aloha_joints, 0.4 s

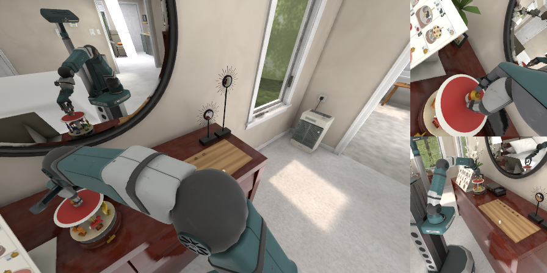R joints -67 26 80 37 0, 295 603 212, 0 0 -100, 39 92 0, 14, tips 16 27 125, 15 67 126, 6 45 69. Torso joints 489. Base. Camera 27 174 675, 80 0 -60, 0 -100 0
[-1.176, 0.452, 1.397, 0.644, 0.004, 0.14, 0.016, 0.027, 0.125, 0.015, 0.067, 0.126, 0.006, 0.045, 0.069, 0.489, 0.000, 0.000, 0.000]

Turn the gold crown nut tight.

[-1.176, 0.453, 1.397, 0.645, 0.004, 0.09, -0.002, 0.032, 0.124, 0.032, 0.062, 0.125, 0.006, 0.044, 0.068, 0.489, 0.000, 0.000, 0.001]
